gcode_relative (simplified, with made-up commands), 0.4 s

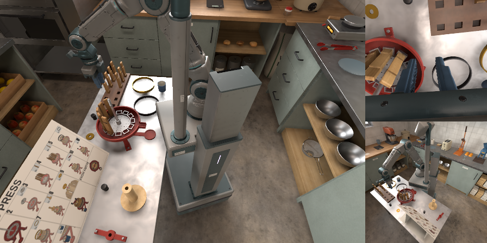R 256 459 239, -1 0 -100, 93 -38 -1, 28. Base. Camera -516 276 840, 58 -18 -80, -28 -96 1

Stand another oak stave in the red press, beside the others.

G91 G1 X70.6 Y8.8 Z-27.0 A-0.1 B-0.1 C-35.5 S27.9
